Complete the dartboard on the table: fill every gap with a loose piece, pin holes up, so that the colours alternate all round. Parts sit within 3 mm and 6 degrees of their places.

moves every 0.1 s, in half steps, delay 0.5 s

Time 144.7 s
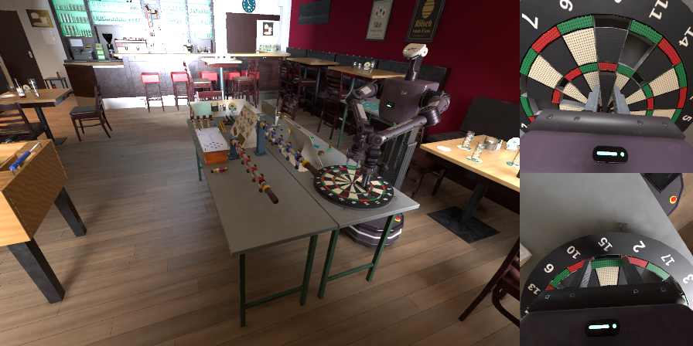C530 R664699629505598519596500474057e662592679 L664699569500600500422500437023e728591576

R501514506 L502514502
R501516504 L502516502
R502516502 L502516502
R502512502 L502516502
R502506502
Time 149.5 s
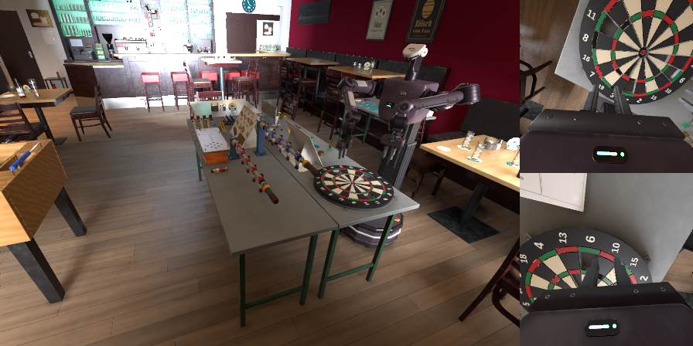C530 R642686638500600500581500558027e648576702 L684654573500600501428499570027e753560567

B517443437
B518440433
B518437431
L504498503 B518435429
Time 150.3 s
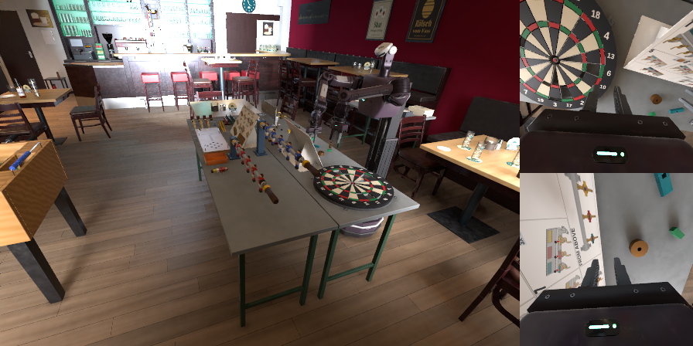C530 R600687715500600500596500528027e627575772 L618654640500600501456500590027e683559611

B517443438
B516449443
B514454449
B512461457
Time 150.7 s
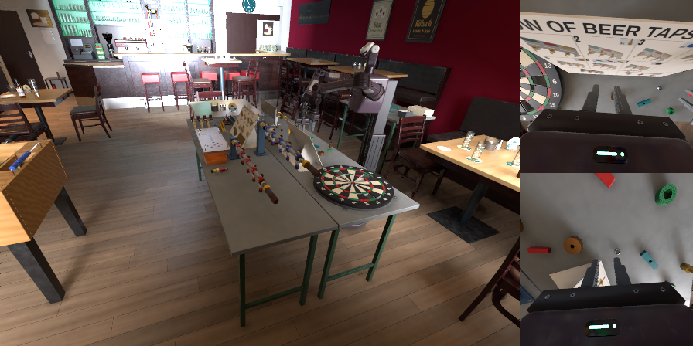C530 R588687771500600500600500507027e627575821 L590654695500600500476500597027e646560651

B510468465
B508476473
B506485482
R501498496 B503493492
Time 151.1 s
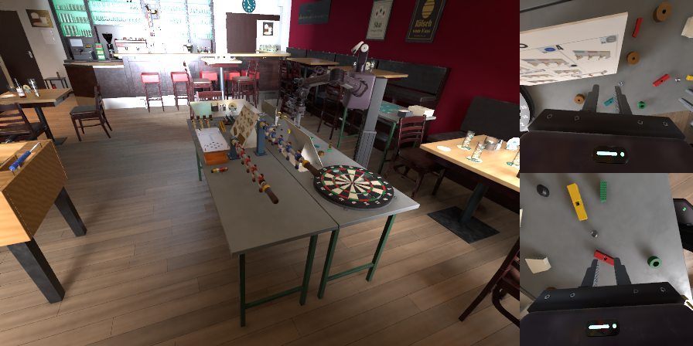C530 R588687818500600500599500489027e635575859 L576654742500600500494500600027e623560689

hold
hold
hold
hold
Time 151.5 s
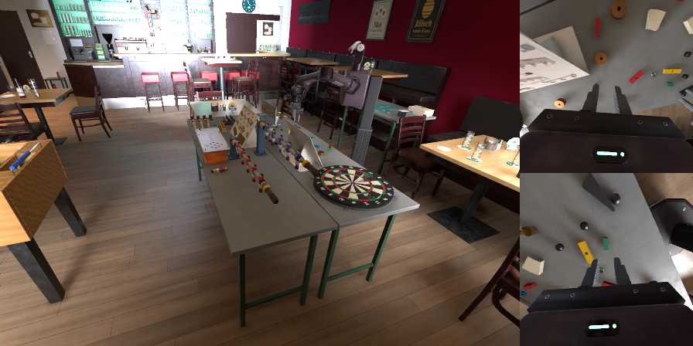C530 R591687840500600499598500480027e641575878 L572654766500600500503500600027e615560709

hold
hold
hold
hold
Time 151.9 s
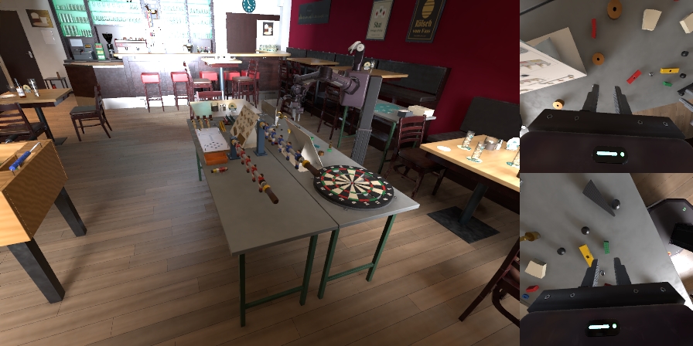C530 R591686840500600500598500480027e642575878 L572654765500600501503499600027e614560709

R502500498 L493518505
R503504496 L479542512
R502518498 L455564510e468542539
R502528498 L431576497e465558542
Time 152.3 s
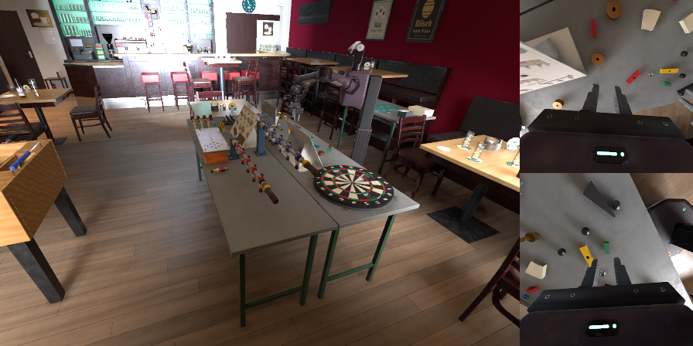C530 R591687841500600500598500480027e642576878 L572654767500600500503500600027e614560710

R502526500 L416582471e470566537
R504520501e496526497 L408582448e474572540
R504514501e500526502 L416580437e478576541
R504506501e500522502 L436576443
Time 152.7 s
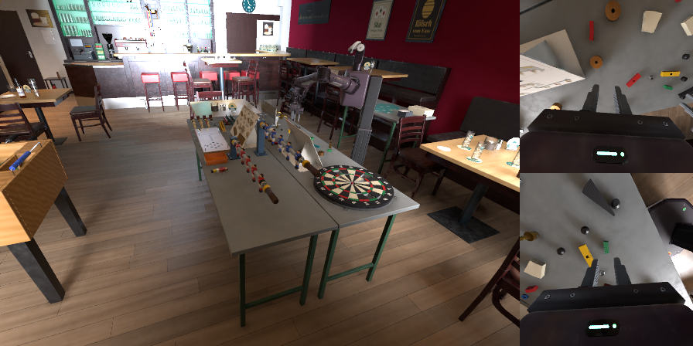C530 R591688840500600500598500480027e641577877 L566662768500600500503500600027e610564715

Re498510500 L466562467
R504500503 L490548490
L500532500
L502520498
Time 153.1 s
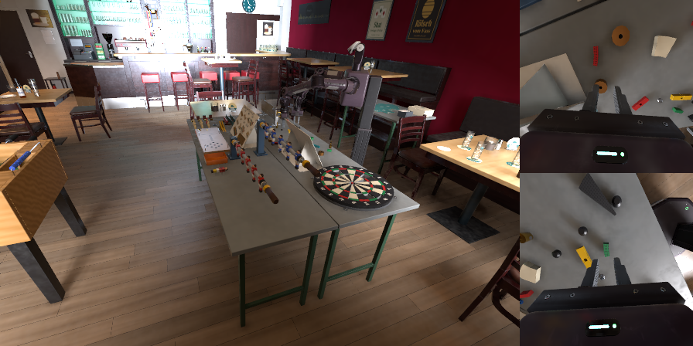C530 R591694839500600500598500480027e641582877 L545683756501600500503500600027e605579722

hold
L504500501
hold
hold
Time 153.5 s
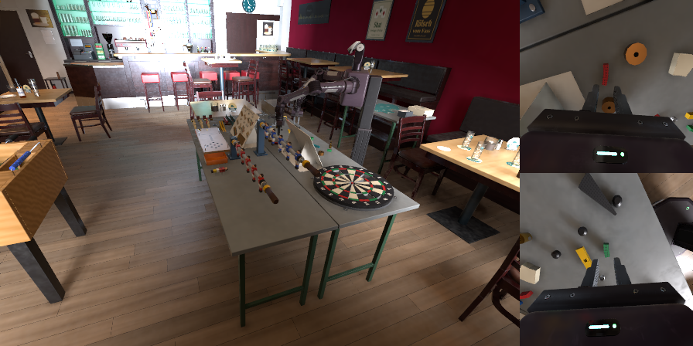C530 R591694840500600500598500480027e641583878 L542693754501600500503500600027e603587727

R504524503 L500522500500500502500
R503550505 L498548498
R502562502 L500562498
R502560502 L500558500
R504544501 L504544501
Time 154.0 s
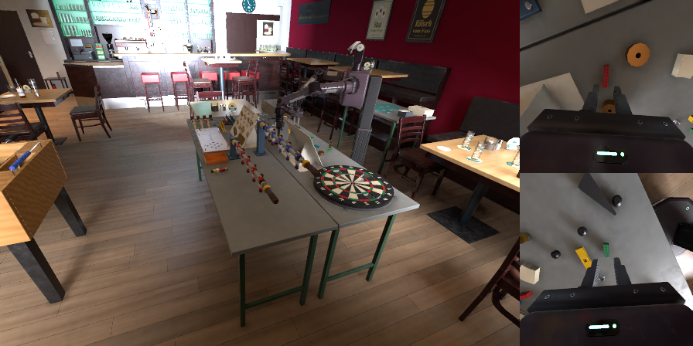C530 R591694839500600500598500480027e641583877 L542694754500600500503500600027e603588727

R504524501 L506524499e504536521
R504510501 L506508499
hold
hold
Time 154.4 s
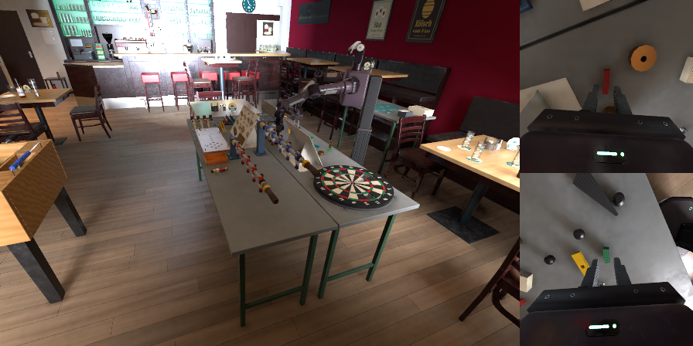C530 R591705840500600500598500480027e640591874 L541705753500600500503500600027e603597733

hold
hold
R502498500500500502473 L504496501500500500473
hold
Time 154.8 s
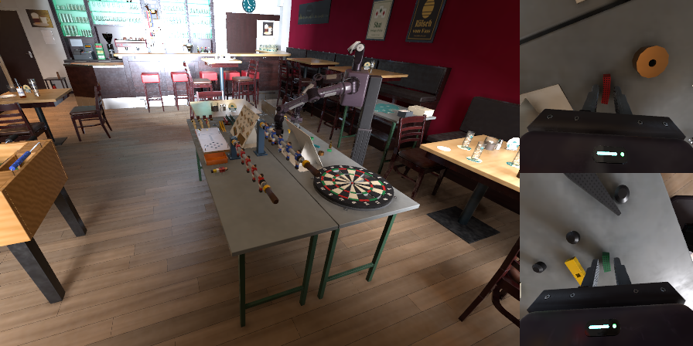C530 R591710840500600500598500480027e640594873 L541710753500600500503500600027e604601734

R504498503500500500500 L506498501
hold
hold
hold
hold
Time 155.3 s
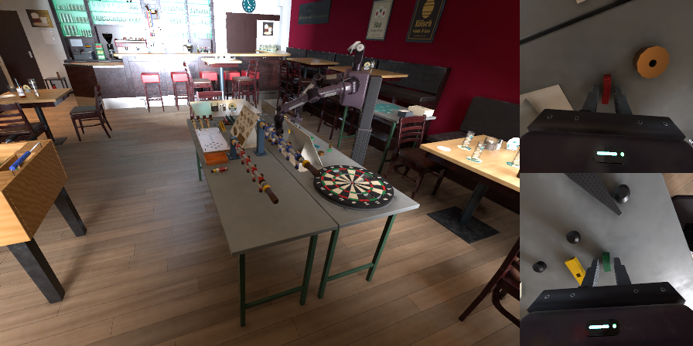C530 R591710840499600500598501480025e640594874 L541710753500600500503500600017e604601734

hold
R502476500 L506474501
R502450500 L506448501
R504420501e499446514 L504418499
R506404499500496500500 L508400502500496500500
R505414495500478500500 L514390513500476500500
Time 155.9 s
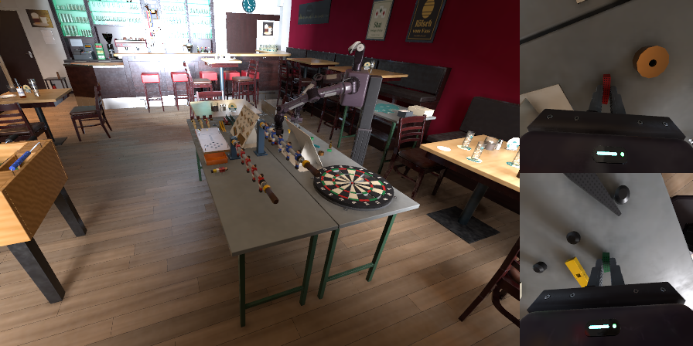C530 R591710840500600500598500480013e640594874 L541710753500600500503500600013e604601734

R507438487500454498500 L521390527500454500500
R508468479500430498500 L532392537498430498500
R509490473500412500500e493486474 L539396542500412498500e503450493
R510500469500404500500e491492474 L545416539500404498500e507444495
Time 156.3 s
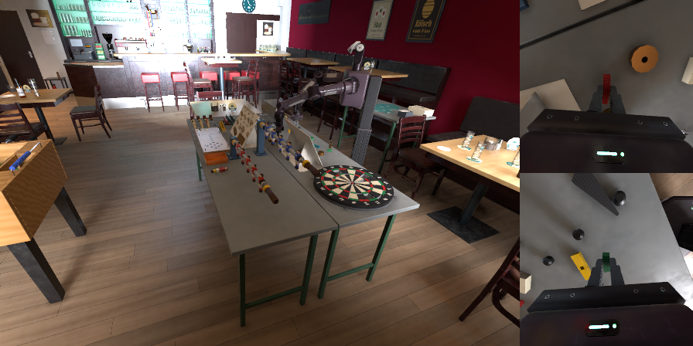C530 R591695840499600500598501481013e641583878 L541694753499600500502500600013e604590726

R510500469500402502500e492500476 L553442531500400498500e507454493
R510498469500400502500e493496474 L557470521500400498500e508472489
R510498469500400500500e492500476 L557490511500400500500e510492480
R510498469500402500500e493498472 L559500501500400500500e511494476
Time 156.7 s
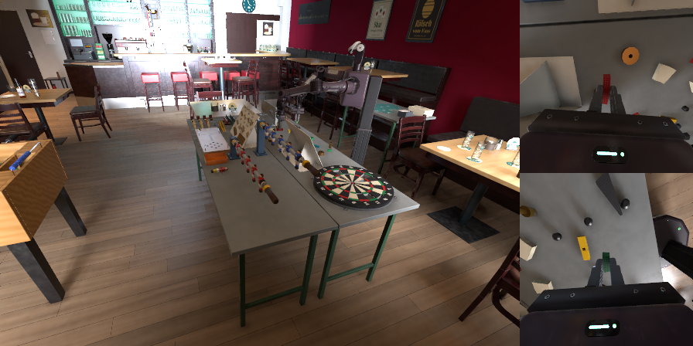C530 R592686835500600500595500530013e641575875 L547671761499600500454499589013e606579720

R510500469500402500500e492500476 L564500494500400498500e514500472
R510498469500402500500e493496472 L568498487500400498500e519494465
R512498470500402500500e495500475 L571498479500402500500e525496456
R512498470500402500500e496506479 L574498467500402500500e531508445
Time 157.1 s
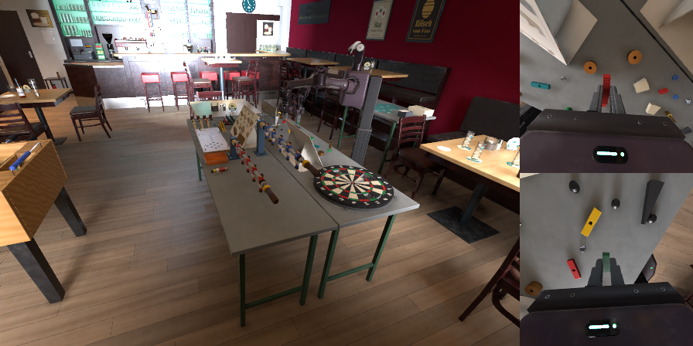C530 R593686829500600500556500583013e639574871 L557663765499600500409499542013e609572715

R510498471500402500500e496508479 L577500460500402498500e537518438
R508498471500402500500e494506478 L576498454500406500500e545520437
R510500471500406500500e495510483 L570498454500416500500e546520444
R508500477500424500500e497508485 L547498468500444500500
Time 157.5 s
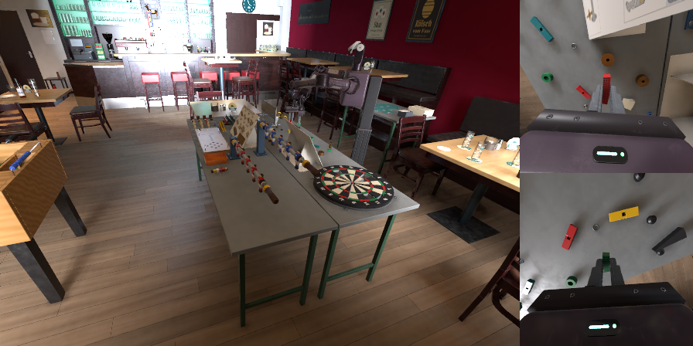C530 R595686822500600500485500599013e638572865 L570663763500600500405500468013e614571705

R507500485500448500500e498504489 L523498486500472498500
R503498494498474500500e499504496 L509498498
R502500500498492500500
R504500503500498500500
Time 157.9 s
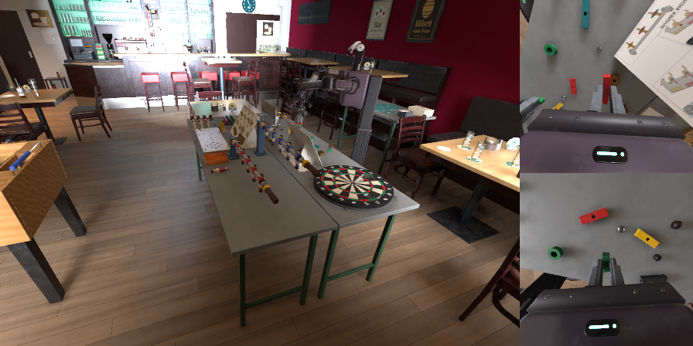C530 R597686815500600500422500562013e637573861 L587663754499600500450499414013e624575691

R504498501 L504498501
hold
B499503504
B497509511
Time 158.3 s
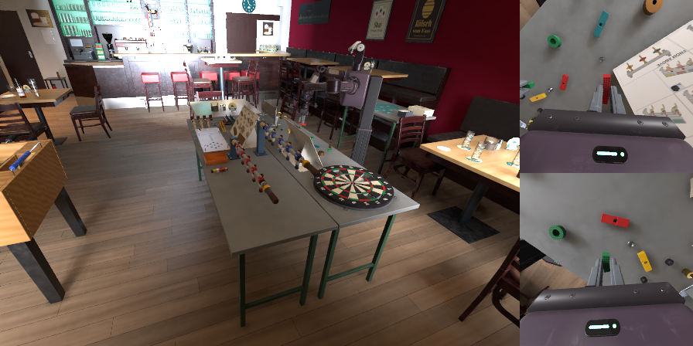C530 R597686812500600500406500533013e637574860 L591663750500600500467500405013e626576689

B496516520
B494522528
B492528535
B490533542
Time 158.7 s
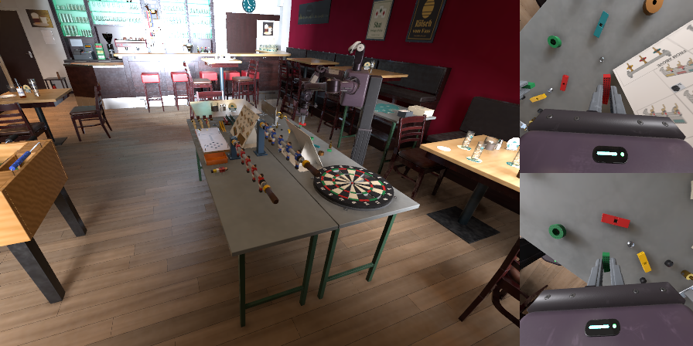C530 R598686812500600500406500533013e637574859 L591663750500600500467500406013e626576688

B488538548
B486542554
B485546559
B484549564
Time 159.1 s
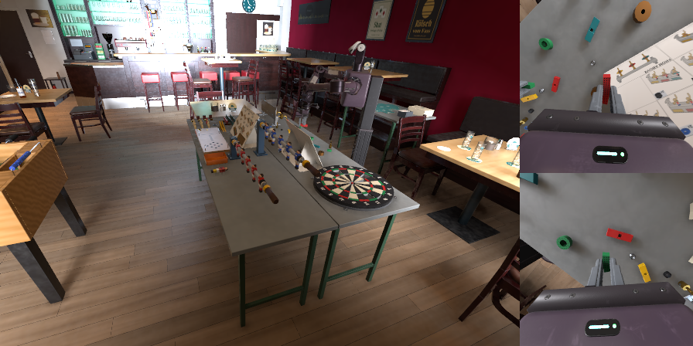C530 R596687793500600500403500525013e631574844 L595663731500600500475500403013e635576672

B482552567
B481555570
B481556572
B481556574
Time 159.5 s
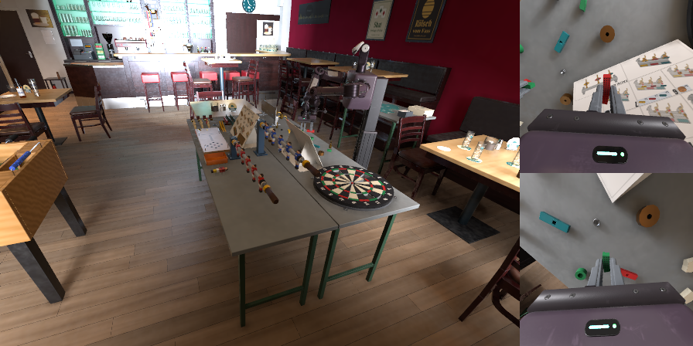C530 R597687760500600500401500511013e625574811 L605663699500600500489500401013e656576642

B481556573
B481555572
B481554570
B482552567
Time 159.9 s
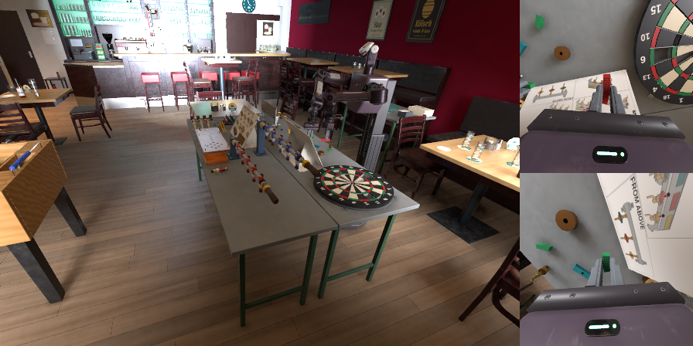C530 R608687713500600500400500490013e624574767 L628663654500600500510500400013e691576608

B484550564
B485546560
B486542555
L499498506498500500500 B488538548
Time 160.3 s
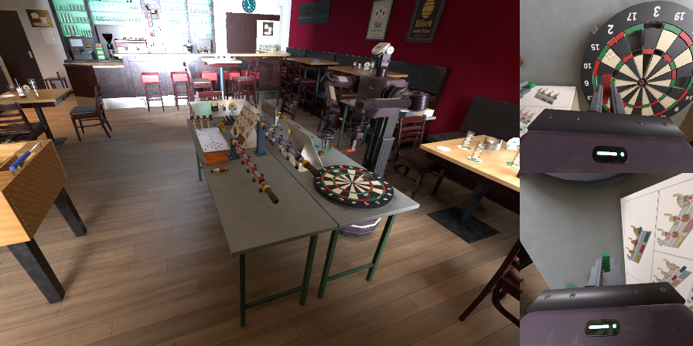C530 R630687665500600500405500468013e633574723 L662663613500600500532500405013e733576583

B490533542
L499498504 B492527535
B494521528
B496516520
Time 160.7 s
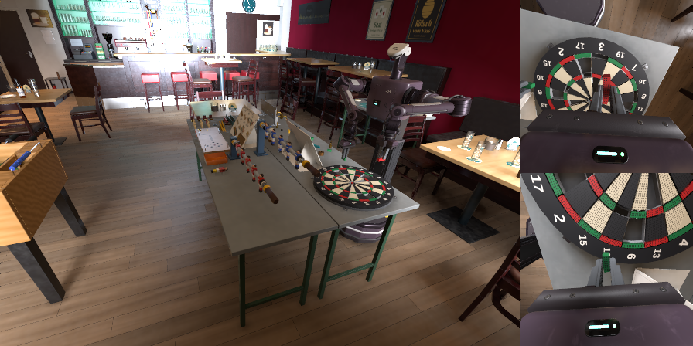C530 R660687626500600500414500449013e648574688 L703663582500600500551501414013e773576569

B497510512
hold
hold
hold
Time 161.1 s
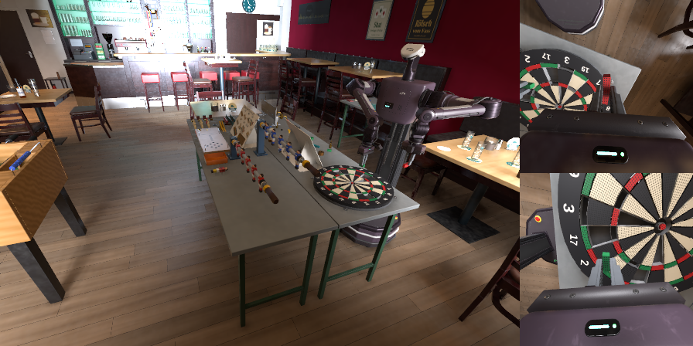C530 R677686610500600500420500440013e660574669 L725663570500600500560500420013e797576564

hold
hold
R500500500 L500498500
R485506493 L483498495
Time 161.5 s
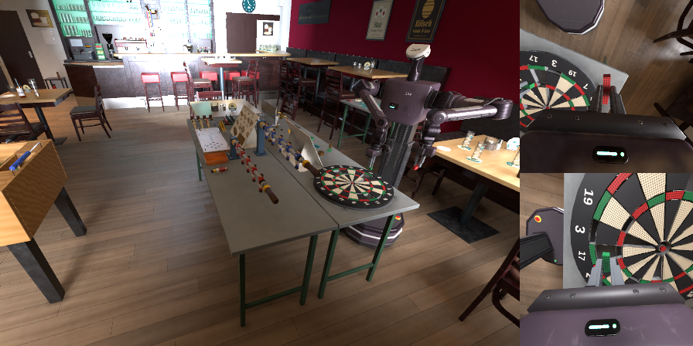C530 R683686606500600500422500438013e663574665 L731663567500600500562500422013e802576564

R470518488e501528494 L461498488e452482493
R464536485e499554494 L431502476e424472491
R468552488e503568493 L409510466e402480493
R481548494e507554493 L399538462500498500500e387502496
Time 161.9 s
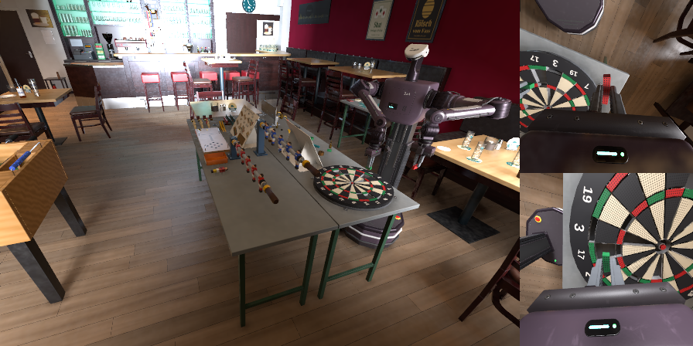C530 R682687606500600500422500438013e663574665 L731663567500600500562500422013e802576564

R496532499e507538495 L400564460e384528502
R504514503e502528498 L402578461e384546510
R503504505e500520500 L401582463
L407582466
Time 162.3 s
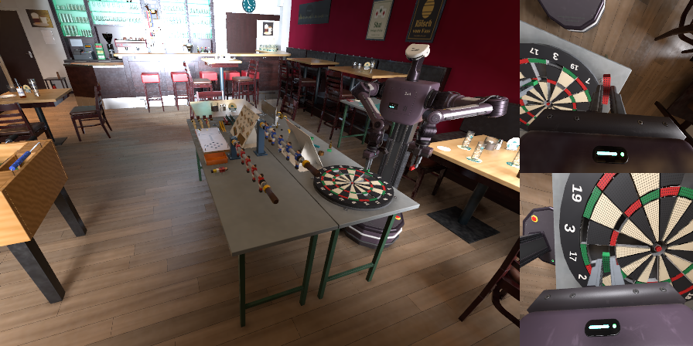C530 R676693602500600500422500438013e663584664 L720664563500600500562500422013e787571562

L418578470
L449568482
L477554492
L496536497500498502500
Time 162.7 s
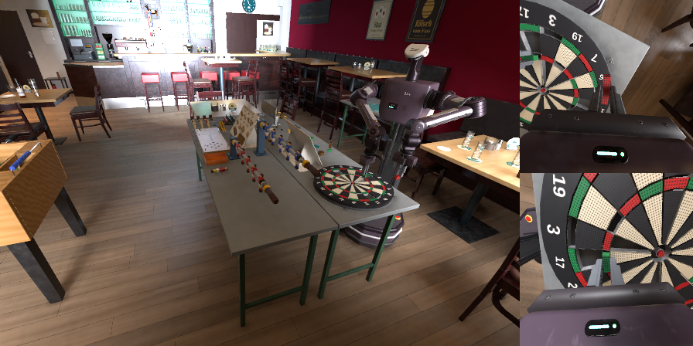C530 R675699602500600500422500438013e663589664 L697679553501600501563500422013e761579564

L504520501
L504508503
hold
hold
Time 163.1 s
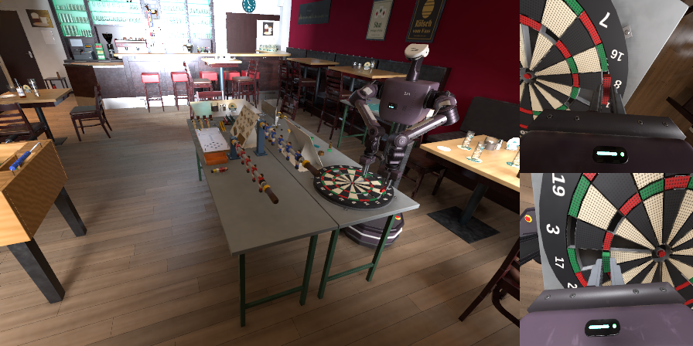C530 R675699602500600500422500438013e663589664 L682695547500600500563500422013e744591572

hold
hold
hold
hold
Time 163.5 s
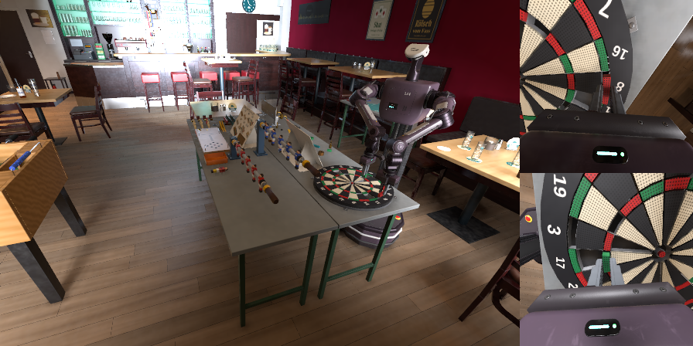C530 R675699602500600500422500438013e663589664 L682699547499600500564501423013e743593573

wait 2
R499502504 L501502504
R497508504 L501508506
R497514504 L501514506
R499518504 L501518504
R501518504 L502518502
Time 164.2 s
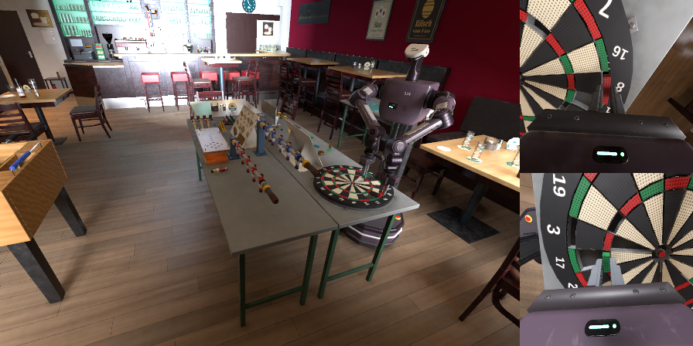C530 R675699602500600500422500438013e663589664 L682699547500600500564500423013e743593573

R501516504 L501514504
R500510502 L501508504
R500502502
hold
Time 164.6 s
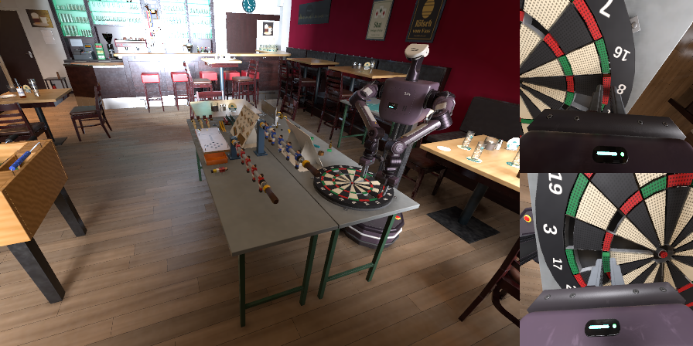C530 R675703602500600500422500438013e663591664 L682703547500600500564500423013e742595574

hold
R501498504500500500511 L504498503500500500511
hold
hold
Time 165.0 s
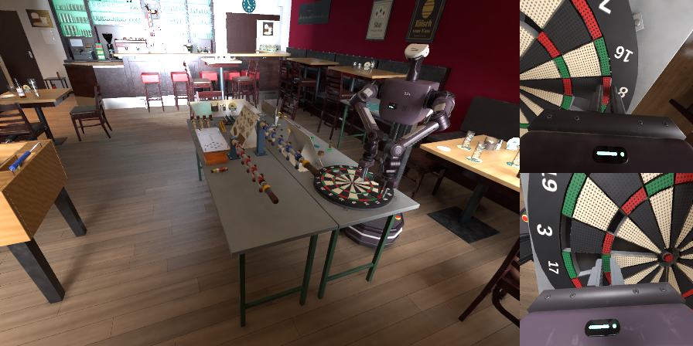C530 R675705602500600500422500438013e664593664 L682705547500600500563500423013e742597574

R500498502
hold
hold
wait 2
R499474506500500500540 L502484502
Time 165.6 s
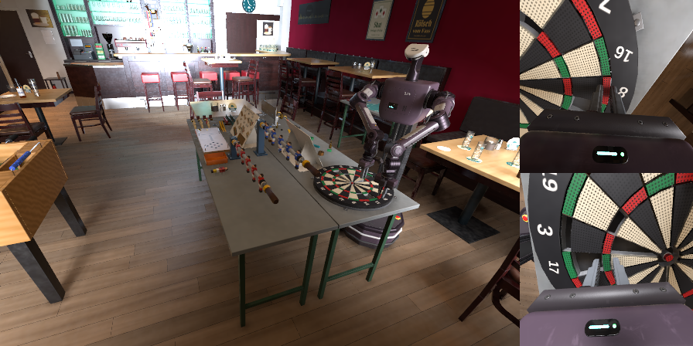C530 R675705602500600500422500438024e664593664 L682705547500600500563501423021e742597574

R495446513500502500540 L503468505500502500500
R476418538498512500540 L513444515500506500500
R458400567496522497540 L526428525498512500500e536448470
R442388589496530497538 L533428531498516500500e544446474
R435392604496534497500 L536442534500518500500e538458481
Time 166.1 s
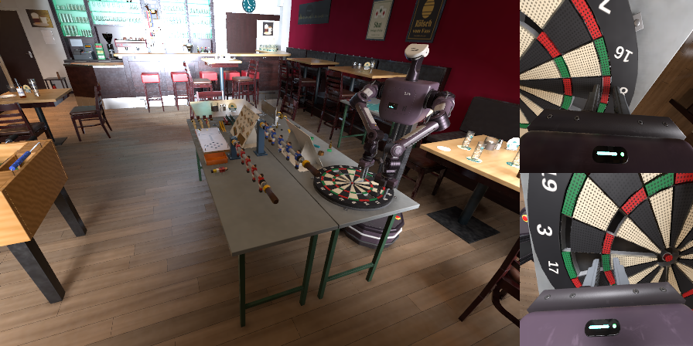C530 R675704602500600500422500438024e664592664 L682705547500600500563500423024e742597574

R432418607496534497500 L526466523500512500500
R433450605496534497500 L512488511
R431480605498536498500
R429492604496536499500
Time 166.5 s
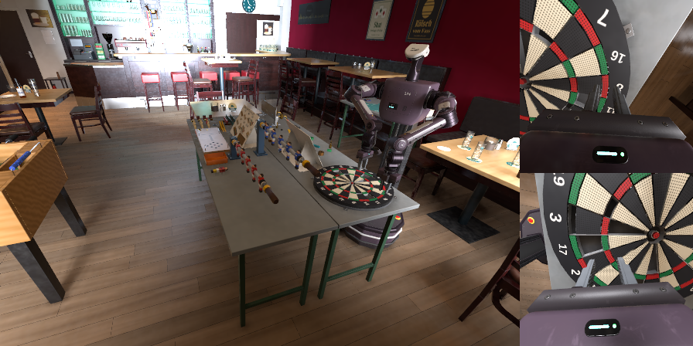C530 R666682614501600498413499450062e649578680 L686691551500600499557500418024e751586568

R431500605496536499500
R433500605496534499500
R435498605496534499500
R433498605496536501500
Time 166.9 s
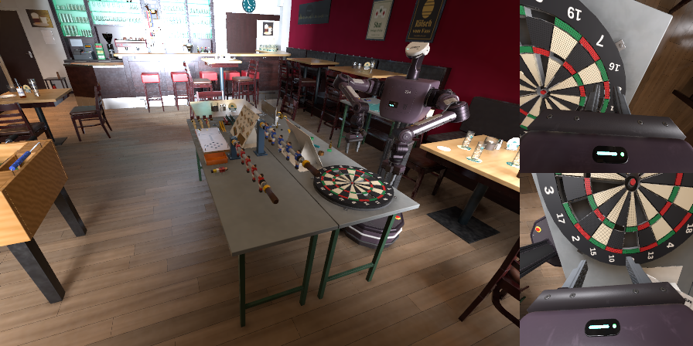C530 R653670634501600495404500471071e638570708 L690686554500600499552500415024e755582566

R433500603496536501500
R431500603496534501500
R431498603498534502500
R433498603498534502500
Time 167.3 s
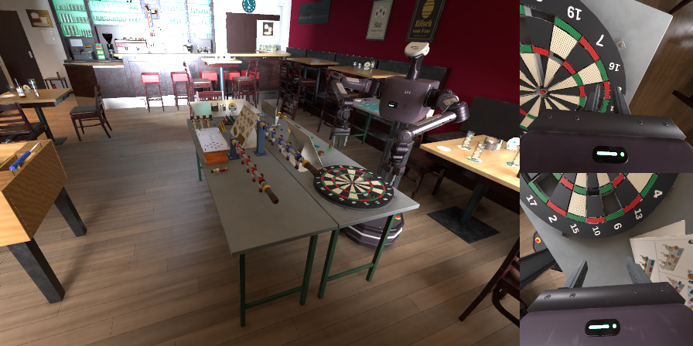C530 R636670660500600490400500501071e637572735 L689686554500600500552500415024e755582566

R432498601496534501500
R431498603496536501500e541528553
R433498603497536504500 Le493500505
R434496601497534504500
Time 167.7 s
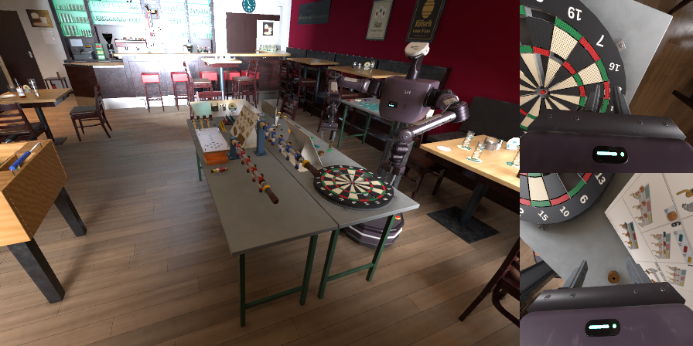C530 R622670680497599488403500525071e645577758 L689686554500600500553500415024e755582566

R432496601497534504500
R436498598497534504500
R450498578499528504500
R465498554499518504500
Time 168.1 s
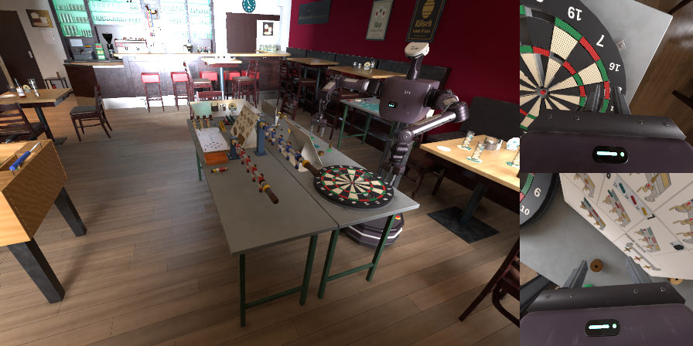C530 R606670703493599486413501550071e655584772 L690687554500600500553500415024e755583566

R483498527500508502500
hold
hold
hold
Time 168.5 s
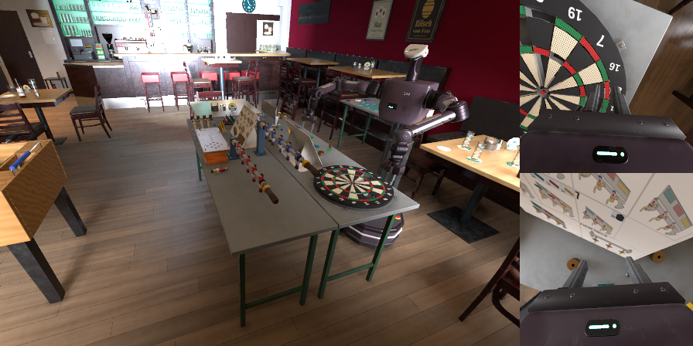C530 R592670725487598486429501570071e660586777 L689686554500600499553500415024e755582566

hold
hold
R504498499
R507496497 L502500498
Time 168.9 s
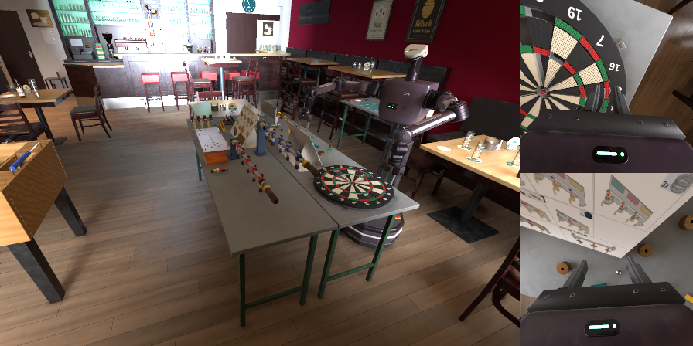C530 R588670730485598486433500574071e660587777 L689686554500600500553500415024e755582566

hold
hold
R502498500
hold
B500498499
